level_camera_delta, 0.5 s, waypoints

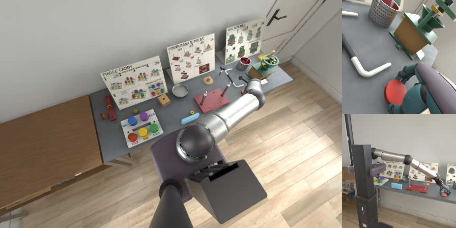R 631 890 632, 0 100 -1, 72 0 69, 52, tips 15 14 124, 25 81 125, 6 81 125, -9 40 59, -21 40 54. Base. Camera 905, 0 90 43, 100 0 0

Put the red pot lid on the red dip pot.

R498499500500499500486t502523496i498487498m500488497r499503497l500502497 B500500500
